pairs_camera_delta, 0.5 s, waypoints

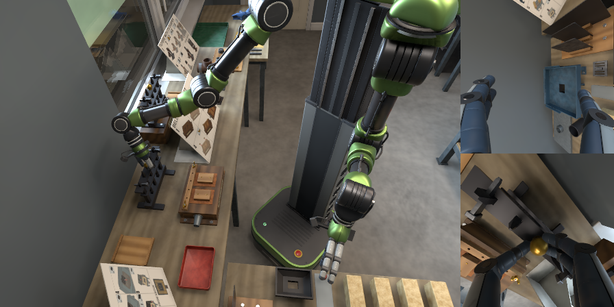R -370 52 1315, 1 59 81, -69 -58 43, 18, tips 0 -17 143, 12 16 145, -12 18 146. L 272 330 849, -34 94 -2, 23 11 97, 126, tips 0 75 145, 12 -74 147, -12 -74 147. Base. Camera 1214, -6 -64 -77

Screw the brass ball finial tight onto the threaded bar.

R: position x=+0 y=+0 z=-1 rotation rx=+0.5 ry=+15.0 rz=+18.1 grip=-15 thumb thumb_x=+0 thumb_y=+20 thumb_z=-9 index index_x=+0 index_y=-17 index_z=-7 middle middle_x=+0 middle_y=-21 middle_z=-9 | L: position x=+0 y=+0 z=+0 index index_x=+0 index_y=+0 index_z=+0 middle middle_x=+0 middle_y=+0 middle_z=+0 | base forward=+0 left=+0 turn_left=+0.0
